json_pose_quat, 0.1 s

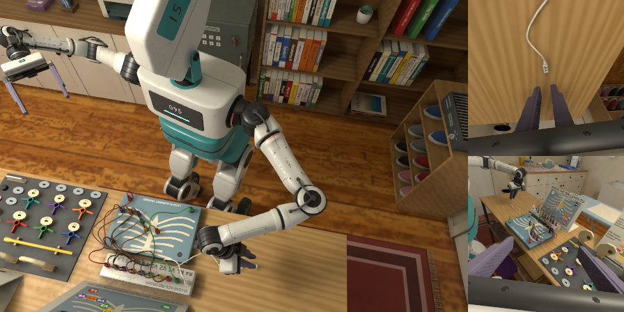R 309 -431 353, 42 79 -44, 88 -47 0, 128. L 386 416 99, -22 45 -86, -90 -44 0, 20. Base. Camera 639 459 1145, -48 -24 -84, -47 88 2
{"right": {"position": [0.309, -0.431, 0.353], "rotation": [0.273, -0.727, -0.437, -0.453], "gripper": 0.128}, "left": {"position": [0.386, 0.416, 0.099], "rotation": [0.138, -0.819, 0.511, 0.221], "gripper": 0.020}, "base": [0.000, 0.000, 0.000]}

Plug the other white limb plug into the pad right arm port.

{"left": {"position": [0.383, 0.419, 0.083], "rotation": [0.171, -0.799, 0.505, 0.279]}}
